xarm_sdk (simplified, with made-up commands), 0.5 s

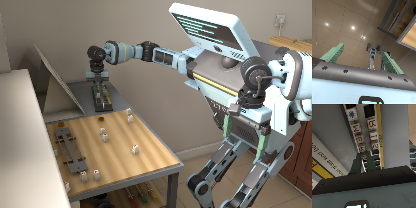R 449 -584 45, 1 0 -100, -94 35 -1, 15. L 420 323 229, 0 0 -100, 0 -100 0, 110. Base. Camera 1058 786 697, -52 -73 -43, -82 57 3
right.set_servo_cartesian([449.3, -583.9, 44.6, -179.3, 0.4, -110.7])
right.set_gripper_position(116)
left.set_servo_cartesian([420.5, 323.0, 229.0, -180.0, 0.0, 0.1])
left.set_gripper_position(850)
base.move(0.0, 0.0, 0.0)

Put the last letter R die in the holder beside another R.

right.set_servo_cartesian([449.3, -583.9, 40.2, -179.4, 0.4, -110.7])
right.set_gripper_position(232)
left.set_servo_cartesian([420.5, 323.1, 229.0, -180.0, 0.0, 0.1])
base.move(0.0, -0.2, 0.0)
